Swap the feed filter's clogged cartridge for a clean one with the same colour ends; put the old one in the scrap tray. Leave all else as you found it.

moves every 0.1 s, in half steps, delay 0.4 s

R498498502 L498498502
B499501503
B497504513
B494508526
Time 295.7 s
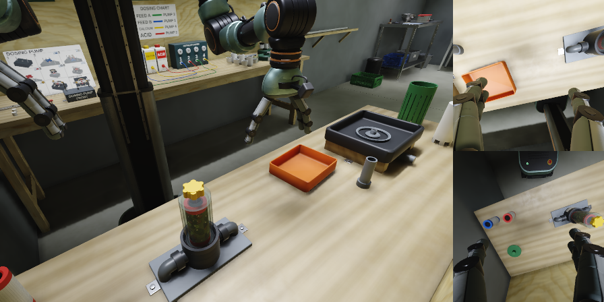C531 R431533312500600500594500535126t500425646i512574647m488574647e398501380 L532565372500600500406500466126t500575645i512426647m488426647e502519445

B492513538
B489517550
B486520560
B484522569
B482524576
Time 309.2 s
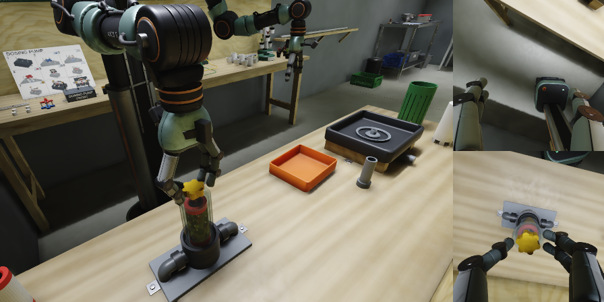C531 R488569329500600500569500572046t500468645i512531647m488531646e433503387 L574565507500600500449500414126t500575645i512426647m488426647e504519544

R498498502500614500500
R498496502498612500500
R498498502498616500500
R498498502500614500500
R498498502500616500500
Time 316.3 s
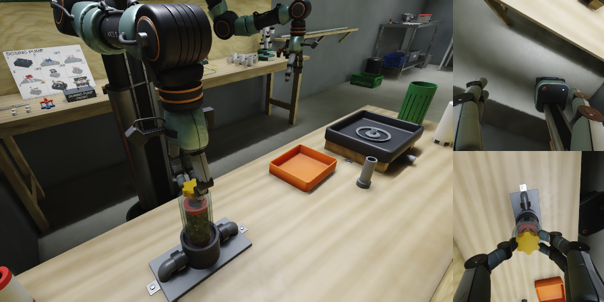C531 R488568329500600500448500586031t500475645i512523647m488523647e433503387 L574565507500600500449500414126t500575645i512426647m488426647e504519544

Ri500505500
hold
hold
R498496502500524500500
R498498502500566500500
R498498502500600500500
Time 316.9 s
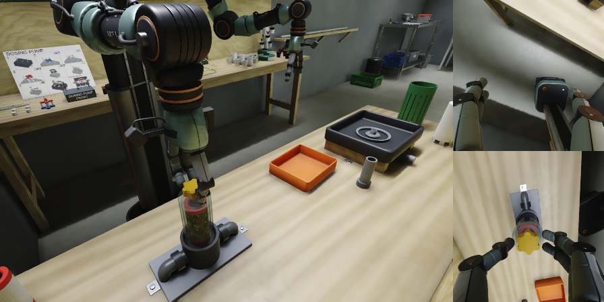C531 R488568329500600500448500586045t500468645i512530647m488531647e433503387 L574565507500600500449500414126t500575645i512426647m488426647e504519544

R498498502500612500500
R498496502500614500500
R496496502500614500500
R496498502500614500500
R498498502500614500500
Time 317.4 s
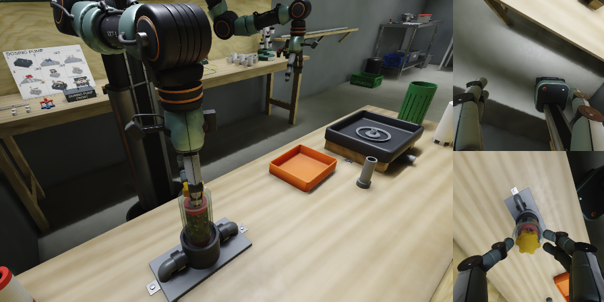C531 R488568329500600500495500600047t500468645i512531647m488531647e433503387 L574565507500600500449500414126t500575645i512426647m488426647e504519544

R498498502500614500500
R498496502500614500500
R498498502500616500500
R498496502500614500500
R498498502500616500500
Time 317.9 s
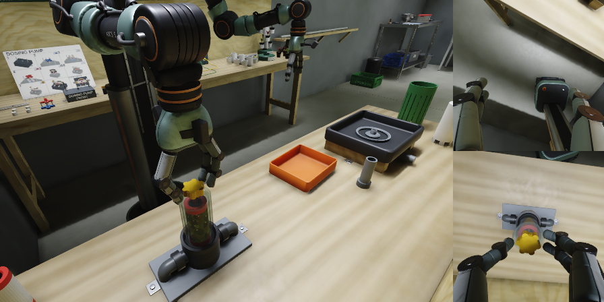C531 R488568329500600501582500558047t500468645i512531647m488531647e433503387 L574565507500600500449500414126t500575645i512426647m488426647e504519544

R498498502500616500500
R498498502500614500500
R498496502500614500500
R498496502500614500500
R498498502500616500500
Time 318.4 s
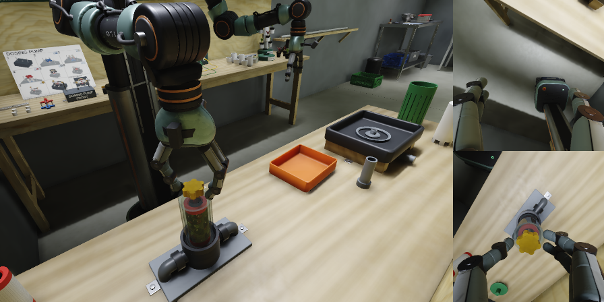C531 R488568329500600500592500462047t500468645i512531647m488531647e433503387 L574565507500600500449500414126t500575645i512426647m488426647e504519544

R498498502500612500500
R498498502500614500500
R498498502500614500500
R498498502500614500500
R498496502500614500500
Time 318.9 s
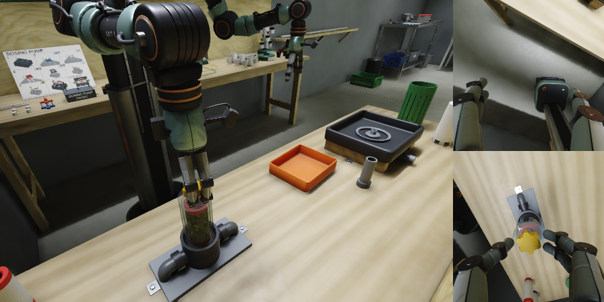C531 R488568329500600500516500401047t500468645i512531647m488531647e433503387 L574565507500600500449500414126t500575645i512426647m488426647e504519544

R498496502500616500500
R498496502500614500500
R498498502500612500500
R498498502500590500500
R498498502500548500500
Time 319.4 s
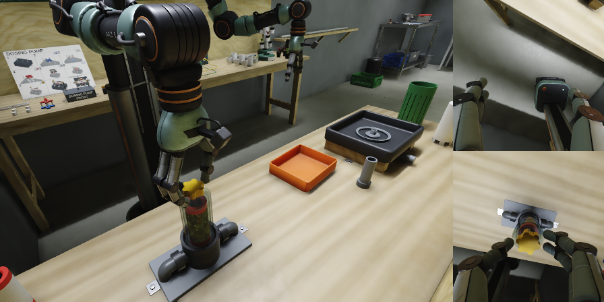C531 R488568329500600500433500426047t500468645i512531647m488531647e433503387 L574565507500600500449500414126t500575645i512426647m488426647e504519544

hold
hold
hold
Rt500504500i500495500m500495500
hold
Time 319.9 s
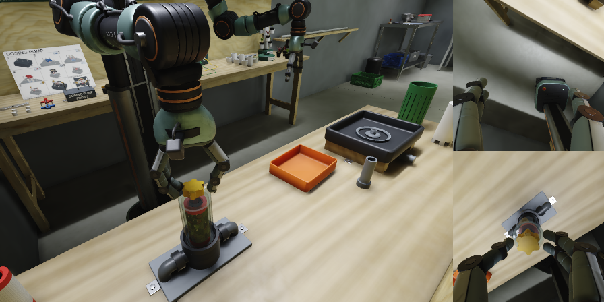C531 R488568329500600500400500498047t500468645i512531647m488531647e433503387 L574565507500600500449500414126t500575645i512426647m488426647e504519544

Rt500504500i500495500m500495500
Rt500504500i500495500m500495500
Rt500504500i500495500m500495500
Rt500504500i500495500m500495500
Rt500504500i500495500m500495500
Rt500504500i500501500m500501500
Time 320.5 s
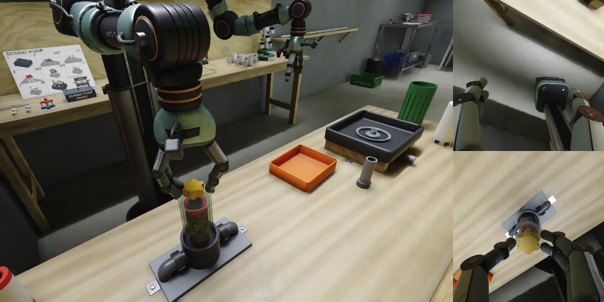C531 R488568329500600500400500498038t500471645i512527647m488527647e433503387 L574565507500600500449500414126t500575645i512426647m488426647e504519544

Rt500504499i500496499m500496499
Rt500512496i500490497m500490497
Rt500519492i500483494m500483494
Rt500520492i500483494m500483494
R498496502500476500500t500520492i500482494m500482494
R498496502498434500500
R500496502498400500500
R500496502500388500500i500483494m500483494
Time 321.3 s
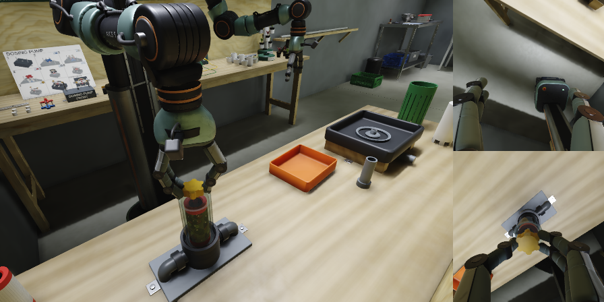C531 R488568329500600500400500498028t500477645i512522646m488522646e433503387 L574565507500600500449500414126t500575645i512426647m488426647e504519544

R500496502500388500500
R500496504500388500500
R498496504500386500500
R498496504502384500500
R498496504502384500500
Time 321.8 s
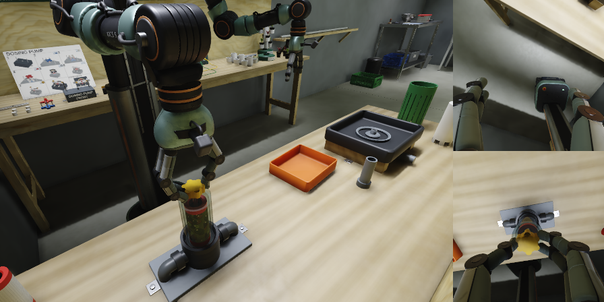C531 R488568329500600500419500441027t500477645i512522646m488521646e433503387 L574565507500600500449500414126t500575645i512426647m488426647e504519544

R498496504500388500500
R498496504500388498500
R498496504500388500500
R498496504500386500500
R498496504500386500500
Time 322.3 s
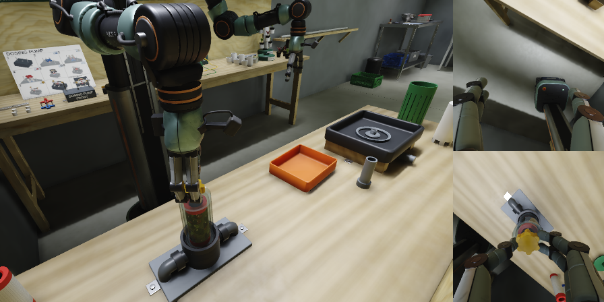C531 R488568329500600500506500400027t500477645i512522646m488522646e433503387 L574565507500600500449500414126t500575645i512426647m488426647e504519544

R496496504500384500500
R496496504500388500500
R496496504500386500500
R496496504500386500500
R496496504500386500500
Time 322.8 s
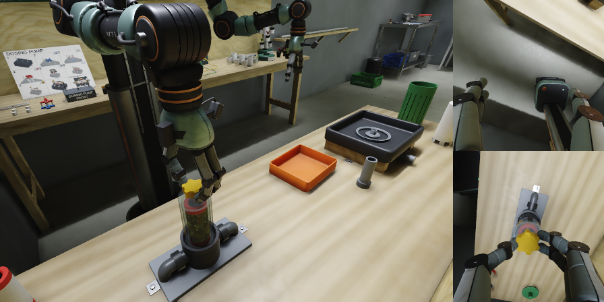C531 R488568329500600500588500452027t500477645i512522646m488522646e433503387 L574565507500600500449500414126t500575645i512426647m488426647e504519544

R496496502500386500500
R496496502500386500500
R496496502498386500500
R496496502498384500500
R496496502500384500500
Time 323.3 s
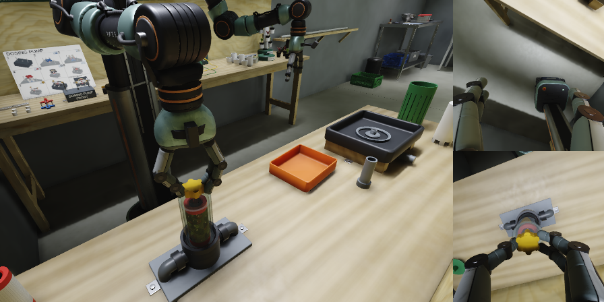C531 R488568329500600500588500547027t500477645i512522646m488522646e433503387 L574565507500600500449500414126t500575645i512426647m488426647e504519544

R496496502500386500500
R498496502500384500500
R498496502498410500500
R498496502500454500500
R498496502500486500500
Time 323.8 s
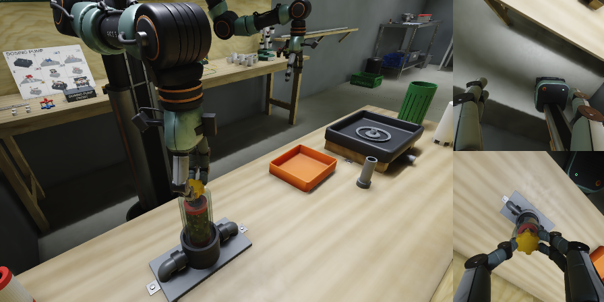C531 R488568329500600500507500600027t500477645i512522646m488521646e433503387 L574565507500600500449500414126t500575645i512426647m488426647e504519544

hold
hold
Rt500510497i500491498m500491498
Rt500501500i500499500m500499500
Rt500498500i500501500m500501500
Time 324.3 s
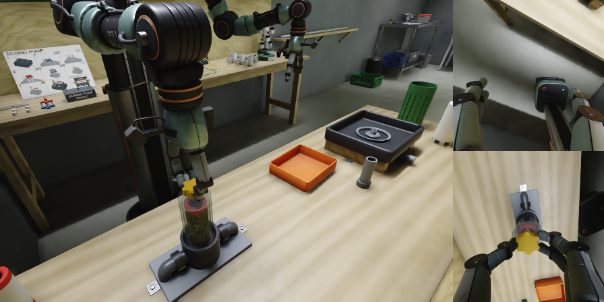C531 R488568329500600500448500585027t500477645i512522646m488521646e433503387 L574565507500600500449500414126t500575645i512426647m488426647e504519544

Rt500497500i500503500m500503500
Rt500497500i500504500m500504500
Rt500493500i500508500m500508500
Rt500494500
hold
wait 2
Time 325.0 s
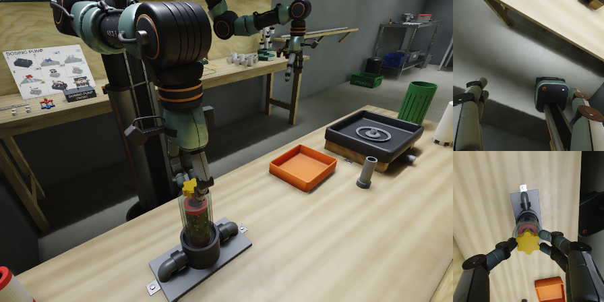C531 R488568329500600500448500586037t500472645i512527647m488527647e433503387 L574565507500600500449500414126t500575645i512426647m488426647e504519544

R498498502500524500500
R498498502500568500500
R498496502500600500500
R498496502500610500500
R498496502500612500500
R498498502498612500500
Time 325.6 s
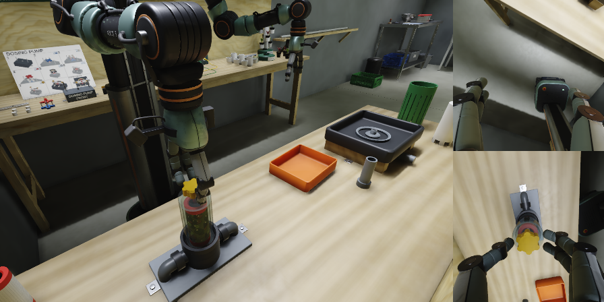C531 R488568329500600500453500588047t500468645i512532647m488531647e433503387 L574565507500600500449500414126t500575645i512426647m488426647e504519544

R498498502498614500500
R498498502500616500500
R498498502500614500500
R498498502500612500500
R498498502500612500500
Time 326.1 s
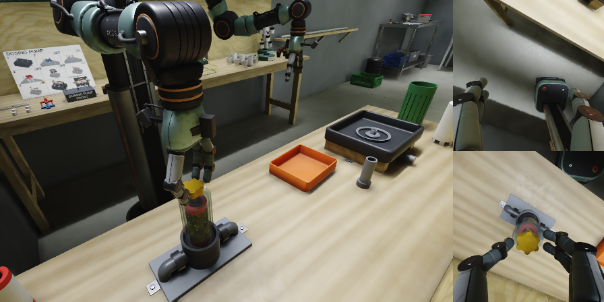C531 R488568329500600500544500590047t500468645i512532647m488531647e433503387 L574565507500600500449500414126t500575645i512426647m488426647e504519544

R498496502500614500500
R498496502500616500500
R498496502500614500500
R496498502500614500500
R498498502498612500500
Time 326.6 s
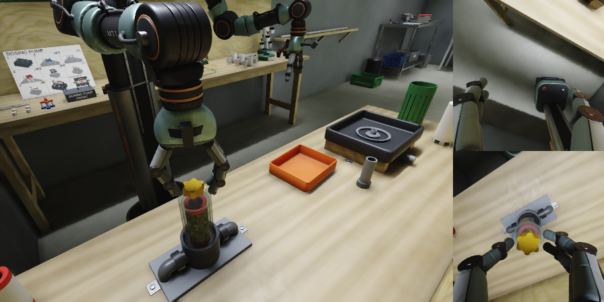C531 R488568329500600500600500501047t500468645i512532647m488531647e433503387 L574565507500600500449500414126t500575645i512426647m488426647e504519544

R498498502498614500500
R498496502500614500500
R498498502500614498500
R498498502500612500500
R498498502500612500500
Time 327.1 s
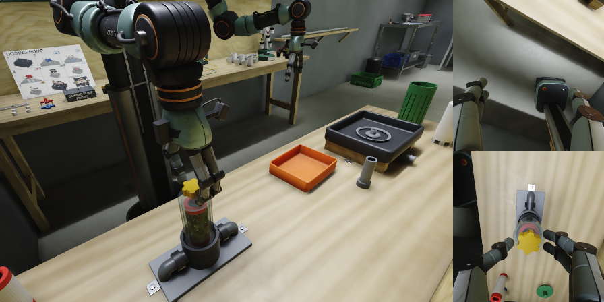C531 R488568329500600500554500416047t500468645i512532647m488531647e433503387 L574565507500600500449500414126t500575645i512426647m488426647e504519544

R498496502500616500500
R498498502498616500500
R498498502500612500500
R498498504500612500500
R498496502500616500500
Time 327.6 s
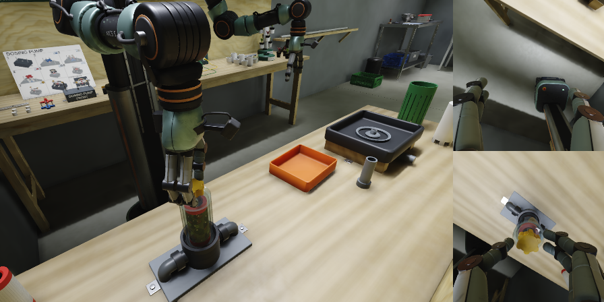C531 R488568329500600500458500409047t500468645i512532647m488531647e433503387 L574565507500600500449500414126t500575645i512426647m488426647e504519544

R498496502500590500500
R498498502500548500500
R498498502
hold
hold
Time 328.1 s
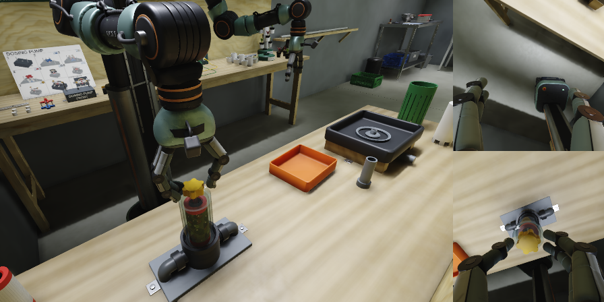C531 R488568329500600500401500486047t500468645i512532647m488531647e433503387 L574565507500600500449500414126t500575645i512426647m488426647e504519544

Rt500504501i500495500m500495500
hold
Rt500505500i500495500m500495500
Rt500506500i500495500m500495500
Rt500506500i500495500m500495500
Rt500505500i500495500m500495500
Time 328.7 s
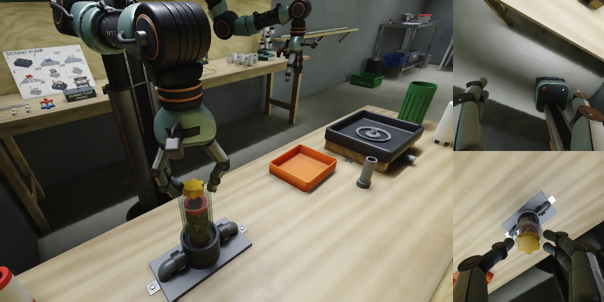C531 R488568329500600500400500498043t500469646i512530647m488530647e433503387 L574565507500600500449500414126t500575645i512426647m488426647e504519544

Rt500506500i500495500m500495500
Rt500505498i500496499m500496499
Rt500513495i500490497m500490497
Rt500521491i500484494m500484494
R498496502500476500500t500522491i500483494m500483494
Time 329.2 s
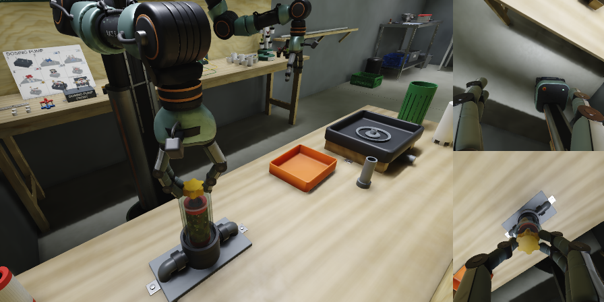C531 R488568329500600500400500498030t500476646i512523647m488523647e433503387 L574565507500600500449500414126t500575645i512426647m488426647e504519544

R498496502500434500500t500522491i500483494m500483494
R498496502500400500500
R498496502500388498500
R498496502500384498500
R498496502500386498500
R498496502500388500500
R498496502500384500500
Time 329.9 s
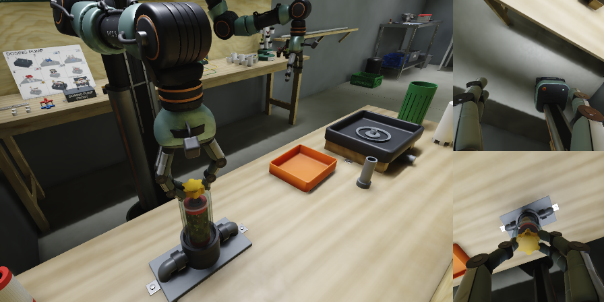C531 R488568329500600500413500451027t500478645i512522647m488522646e433503387 L574565507500600500449500414126t500575645i512426647m488426647e504519544

R498496502500386500500
R498496504500386500500
R498496504500386500500
R498496504500384500500
R498496504500386500500
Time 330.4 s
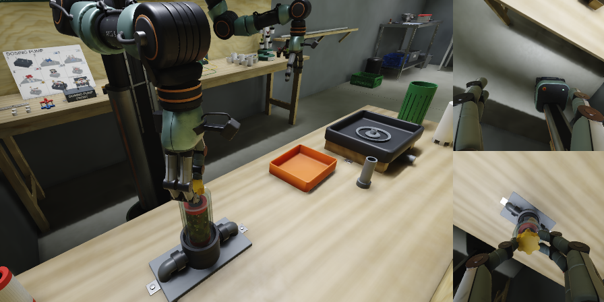C531 R488568329500600500485500401027t500478645i512522646m488522646e433503387 L574565507500600500449500414126t500575645i512426647m488426647e504519544

R498496504500388500500
R498496504500384500500
R498496504502386500500
R498496504502386500500
R498496504500384500500
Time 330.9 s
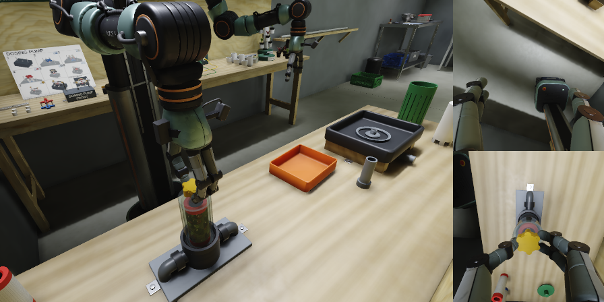C531 R488568329500600500575500434027t500478645i512522647m488522646e433503387 L574565507500600500449500414126t500575645i512426647m488426647e504519544

R498496504500386500500
R498496504500386500500
R496496504500386500500
R496496504500384500500
R496496504500384500500
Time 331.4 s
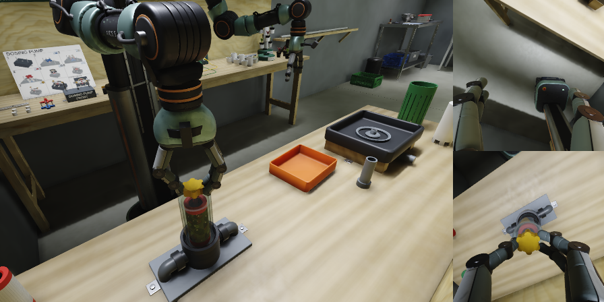C531 R488568329500600500596500529027t500478645i512522646m488522646e433503387 L574565507500600500449500414126t500575645i512426647m488426647e504519544

R496496504500386500500
R496496502500386500500
R496496502500386500500
R496496502498408500500
R496496502498452500500
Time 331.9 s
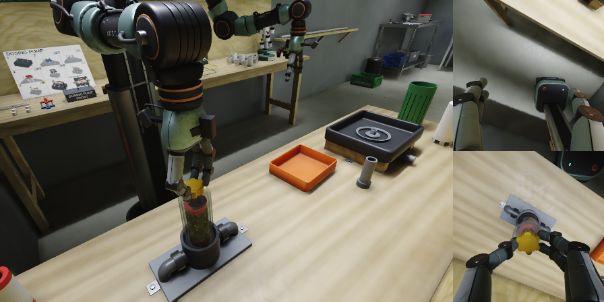C531 R488568329500600500517500599027t500478645i512522646m488522646e433503387 L574565507500600500449500414126t500575645i512426647m488426647e504519544

hold
hold
hold
Rt500511497i500491498m500491498
Rt500499500i500499500m500499500
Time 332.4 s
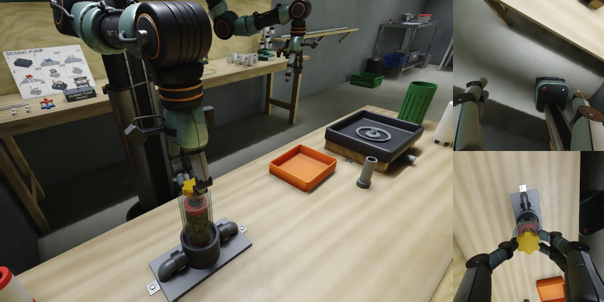C531 R488568329500600500448500586027t500478645i512522646m488522646e433503387 L574565507500600500449500414126t500575645i512426647m488426647e504519544

Rt500499500i500502500m500501500
R498496502t500498500i500503500m500503500
Rt500497500i500504500m500504500
Rt500492500i500507500m500508500
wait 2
Rm500502500
hold
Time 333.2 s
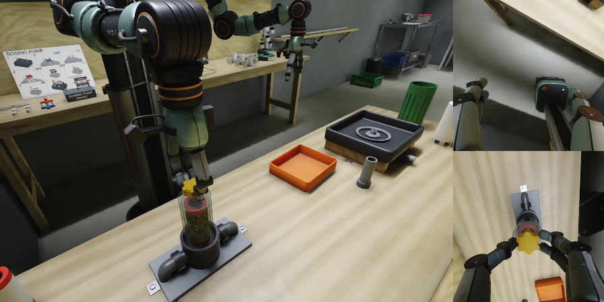C531 R488568329499600500448500586034t500474646i512525647m488525647e433503387 L574565507500600500449500414126t500575645i512426647m488426647e504519544

R498498502500524500500
R498498502500566500500
R498498502500598498500
R498496502500612498500
R496496502500614500500
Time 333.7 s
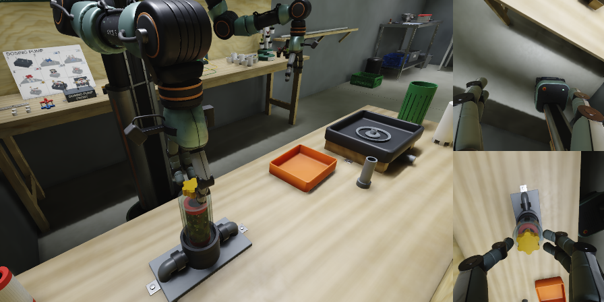C531 R488568329499600500450500586047t500467646i512531647m488532647e433503387 L574565507500600500449500414126t500575645i512426647m488426647e504519544

R498498502500616500500
R498498502500616500500
R498498502500614500500
R498496502500616500500
R498498502500616500500
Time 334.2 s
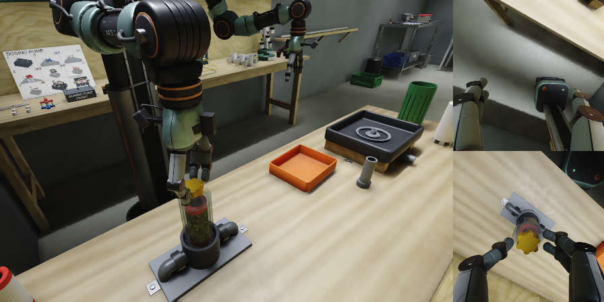C531 R488567329500600500534500594047t500467646i512531647m488532647e433503387 L574565507500600500449500414126t500575645i512426647m488426647e504519544

R498498502500614500500
R498498502500612500500
R498496502500612500500
R498496502500614500500
R498496502500614500500
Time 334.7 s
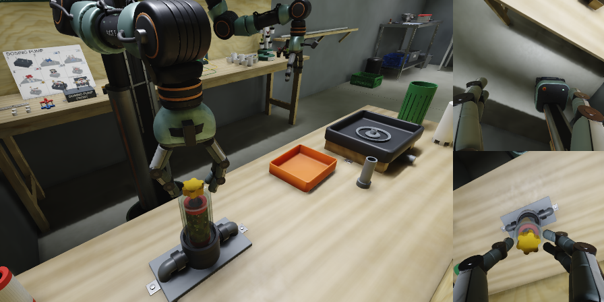C531 R488568329500600500598500520047t500467646i512531647m488532647e433503387 L574565507500600500449500414126t500575645i512426647m488426647e504519544

R498498502500616500500
R498498502500614500500
R498498502498616500500
R498498502498616500500
R498498502500614500500
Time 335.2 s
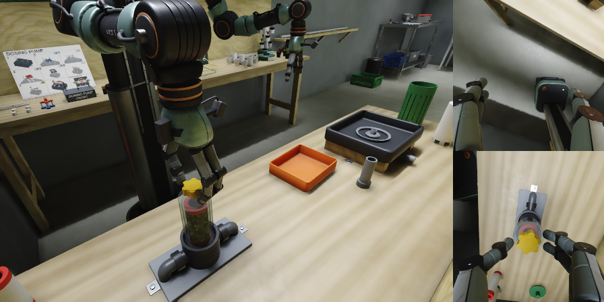C531 R488568329500600501563500422047t500467646i512531647m488532647e433503387 L574565507500600500449500414126t500575645i512426647m488426647e504519544

R498496502500612500500
R498496502500616500500
R498498502500616500500
R498498502500612500500
R498498502498614500500
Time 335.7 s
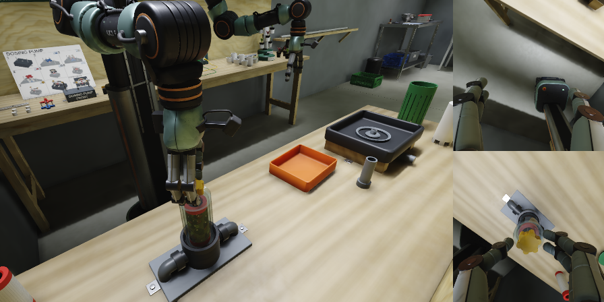C531 R488568329500600500478500403047t500467646i512531647m488532647e433503387 L574565507500600500449500414126t500575645i512426647m488426647e504519544

R498498502498614500500
R498498504500590500500
R498496502500546500500
hold
R498498502500502500500
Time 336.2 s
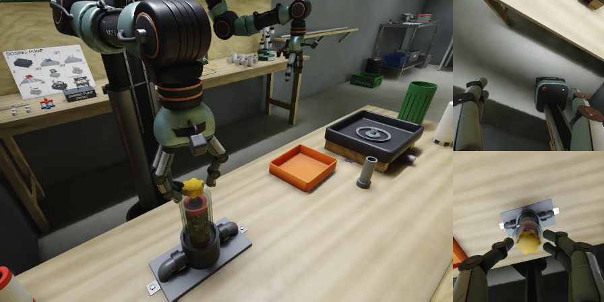C531 R488568329500600500403500478047t500467646i512531647m488532647e433503387 L574565507500600500449500414126t500575645i512426647m488426647e504519544

hold
hold
Rt500506500i500495500m500494500
hold
Ri500494500
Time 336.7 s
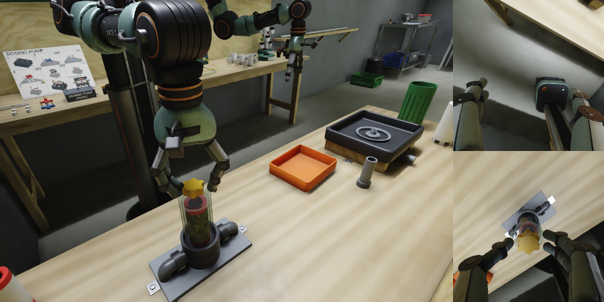C531 R488568329500600500400500498047t500467646i512531647m488532647e433503387 L574565507500600500449500414126t500575645i512426647m488426647e504519544

Rt500506500i500494500m500494500
Rt500506500i500495500m500494500
Rt500506500i500494500m500494500
Rt500501499i500499499m500499499
Rt500509497i500493498m500493498
Rt500517493i500487495m500487495
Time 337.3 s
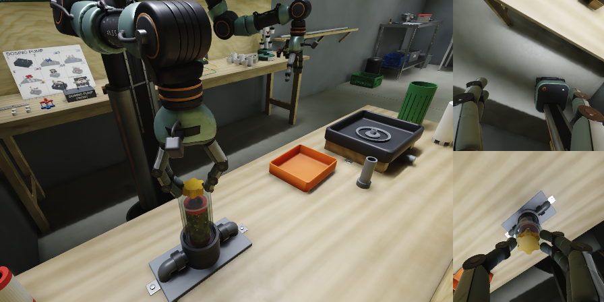C531 R488568329500600500400500498033t500475646i512524647m488525647e433503387 L574565507500600500449500414126t500575645i512426647m488426647e504519544

Rt500523491i500483494m500483494
R498496502500476498500t500521491
R498494502500432498500i500483495
R498494502500400500500m500483495
R498496502498388500500
R498496502500386500500
R498494502500386500500
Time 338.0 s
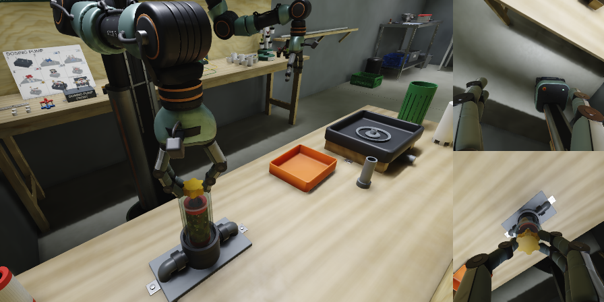C531 R488568329500600500401500487027t500478645i512522646m488522646e433503387 L574565507500600500449500414126t500575645i512426647m488426647e504519544

R498496502500386500500
R498496502500386498500
R498494502500386498500
R498496502500388500500
R498496504500388500500
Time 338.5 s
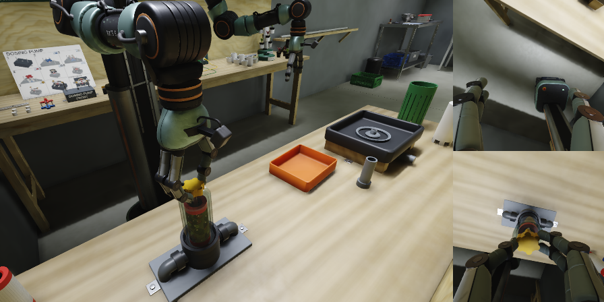C531 R488568329500600500456500410027t500478645i512522647m488522647e433503387 L574565507500600500449500414126t500575645i512426647m488426647e504519544

R498494504500386500500
R498496504502386500500
R498496504500386500500
R498496504500384500500
R498496504500386500500
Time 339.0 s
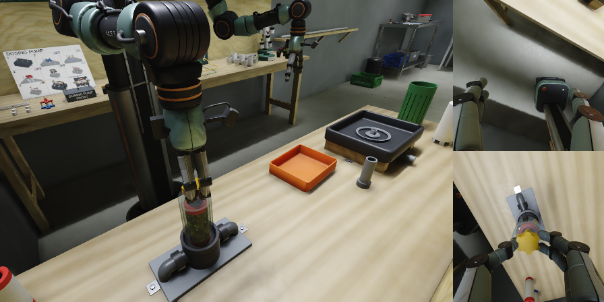C531 R488568329500600500553499415027t500478645i512522647m488522647e432503387 L574565507500600500449500414126t500575645i512426647m488426647e504519544

R498496504500384502500
R498494504500384502500
R498494504500384500500
R498496504500386500500
R496496504500388500500
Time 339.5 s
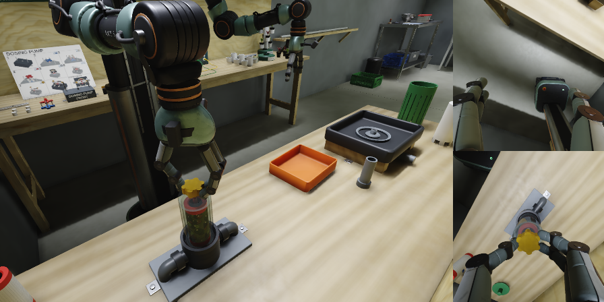C531 R488568329501600500599499489027t500478645i512522647m488522647e432503387 L574565507500600500449500414126t500575645i512426647m488426647e504519544

R496494504500386500500
R496494504500384500500
R498496502498386500500
R498498502498386500500
R498498502500386500500
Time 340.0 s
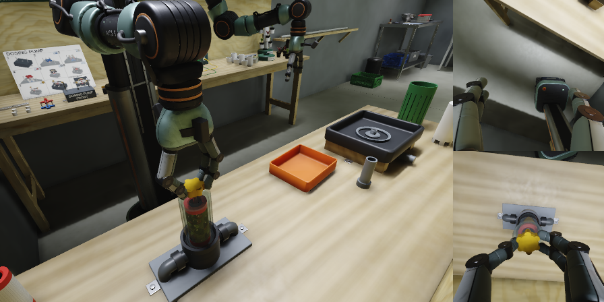C531 R488568329500600500563500578027t500478645i512522647m488522647e433503387 L574565507500600500449500414126t500575645i512426647m488426647e504519544

R498496502500410500500
R498492502500454500500
R498492502500486500500
hold
R498496502
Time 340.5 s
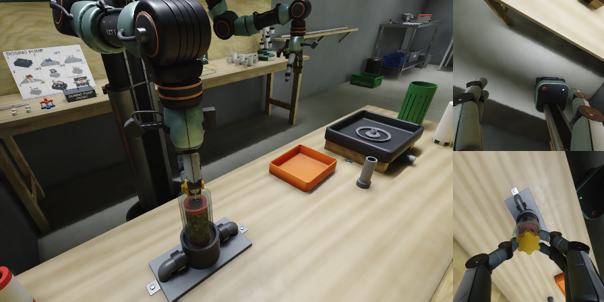C531 R488567329500600500459500591027t500478645i512522647m488522647e433503387 L574565507500600500449500414126t500575645i512426647m488426647e504519544

hold
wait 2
R496478502500504500500
R492460504500512500500
R472456511498532500500
R447470521500556500500
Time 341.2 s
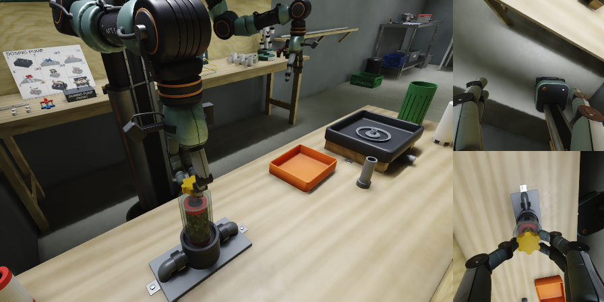C531 R488567329500600500448500586027t500478645i512522647m488522647e433503387 L574565507500600500449500414126t500575645i512426647m488426647e504519544

R427502530500578500500
R417530532500592500500
R423552530500598500500
R435560526502598500500
R443566523502600500500
